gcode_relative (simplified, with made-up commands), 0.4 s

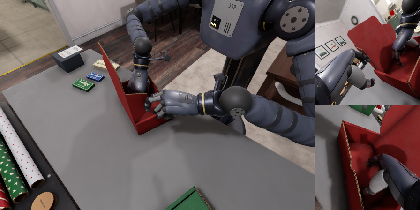R 492 -23 17, 1 0 -100, 69 72 1, 77, tips 15 0 125, 23 93 125, 6 92 126, -10 40 66, -22 39 60. L 514 152 135, 43 -39 -82, -62 54 -58, 53, tips 15 -13 124, 24 -82 126, 6 -80 125, -10 -40 66, -21 -39 60. Base. Camera 659 429 526, -30 -58 -75, -86 50 -5

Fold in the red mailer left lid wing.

T1 G91 G1 X0.0 Y0.0 Z0.0 A0.0 B0.0 C0.0 S79.8
T1 M100 (middle) 0.2 0.9 -0.9
T2 G91 G1 X-44.1 Y14.3 Z-0.8 A6.2 B5.6 C-3.1 S52.2
T2 M100 (index) 0.6 1.2 0.0
